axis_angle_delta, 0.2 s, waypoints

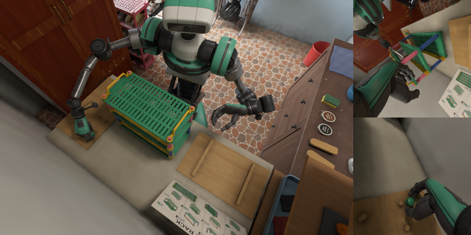R 630 -373 843, 1 1 -100, 82 57 1, 32, tips 15 23 124, 23 69 126, 7 70 126, -10 40 66, -22 39 60. L 418 299 1115, 91 -35 -22, 40 88 27, 34, tips 15 -22 124, 21 -71 125, 4 -71 125, -13 -72 121, -27 -74 109. Base. Camera 793 245 1820, -43 -17 -89, -39 92 1

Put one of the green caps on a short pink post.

right position: 0.0 0.0 0.0; gripper: 2.2; thumb: 0.0 0.5 0.0; index: 0.0 -0.6 0.0; middle: 0.0 -0.6 0.0; ring: 0.0 0.0 -0.1; little: 0.0 0.0 0.0
left position: 0.0 0.0 0.0; gripper: 3.4; thumb: 0.0 0.0 -0.1; index: 0.0 0.0 0.0; middle: 0.0 0.0 -0.1; little: 0.0 0.0 0.0
base: 0.0 0.0 0.0
